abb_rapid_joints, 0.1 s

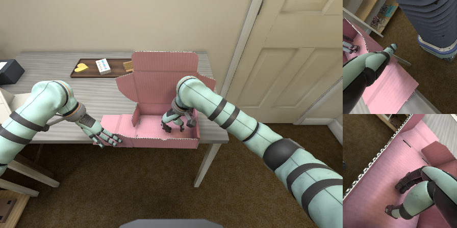R joints 57 21 -42 89 89 -107 14, 476 -16 821, -6 -29 -95, 19 94 -30, 35, tips 13 15 104, 18 63 105, 4 64 105. L joints 34 51 -20 103 119 -118 -25, 436 274 832, 5 25 -97, 19 95 26, 25, tips 47 -87 63, 22 -118 85, 5 -131 83. Torso joints 218. Base. Head 0 43. Camera 152 0 1334, 62 0 -79, 0 -100 0
T_ROB_R: MoveAbsJ [56.5,20.9,-41.9,88.8,89.4,-107.0,14.1], vmax, fine, tool0;
T_ROB_R: g_MoveTo 35.2;
T_ROB_R: Set_thumb [12.6,15.5,104.1];
T_ROB_R: Set_index [17.9,62.9,105.1];
T_ROB_R: Set_middle [3.6,63.7,105.4];
T_ROB_L: MoveAbsJ [34.3,51.4,-19.6,102.7,118.7,-118.1,-24.7], vmax, fine, tool0;
T_ROB_L: g_MoveTo 24.8;
T_ROB_L: Set_thumb [46.7,-87.1,63.0];
T_ROB_L: Set_index [21.9,-118.0,84.7];
T_ROB_L: Set_middle [4.8,-131.0,83.4];
Set_torso [218.1];
Set_base [0.0,0.0,0.0];
Set_head [-0.1,43.1];

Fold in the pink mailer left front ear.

T_ROB_R: MoveAbsJ [56.3,20.5,-42.5,87.9,88.7,-106.8,13.7], vmax, fine, tool0;
T_ROB_R: g_MoveTo 47.7;
T_ROB_R: Set_thumb [12.5,15.4,104.1];
T_ROB_R: Set_index [18.7,82.1,105.1];
T_ROB_R: Set_middle [3.0,68.2,106.8];
T_ROB_L: MoveAbsJ [40.4,47.9,-22.6,95.4,118.2,-119.6,-27.4], vmax, fine, tool0;
T_ROB_L: g_MoveTo 24.4;
T_ROB_L: Set_thumb [46.7,-87.3,63.1];
T_ROB_L: Set_index [22.8,-119.9,81.8];
T_ROB_L: Set_middle [3.5,-130.5,83.9];
Set_base [0.1,0.1,0.0];
